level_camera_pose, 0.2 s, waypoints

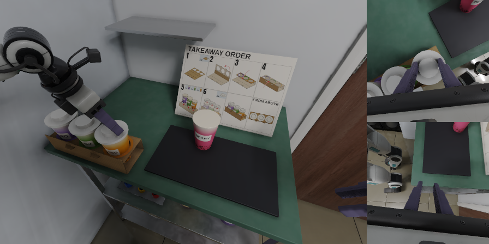R 346 365 139, -45 87 21, 42 0 91, 30. L -215 354 356, 20 95 24, 77 0 -64, 54. Base. Head 14 44. Camera 508, 0 69 73, 100 0 0
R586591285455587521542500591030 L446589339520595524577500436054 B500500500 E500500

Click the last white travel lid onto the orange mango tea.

R587591285 L446587339520595524577500436049 E499500
